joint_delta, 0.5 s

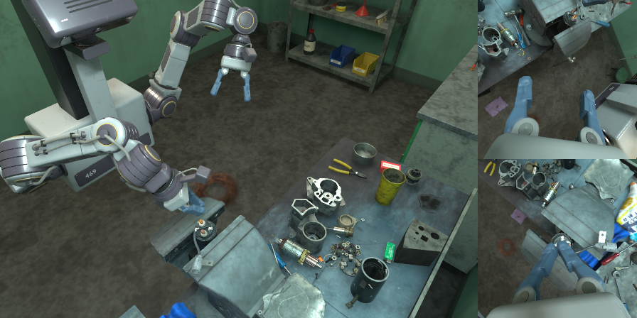R joints 135 7 66 58 61 -46 105, 500 -25 343, 32 42 -85, 79 -61 0, 0. L joints 170 25 32 70 77 -85 82, 364 231 452, 21 -51 -84, -73 -65 21, 72. Torso joints 400. Base. Camera 869 -298 919, -49 54 -69, 75 67 -1

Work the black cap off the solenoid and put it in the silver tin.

R473547531539488521508540 L500500500500500500500500 B500500500
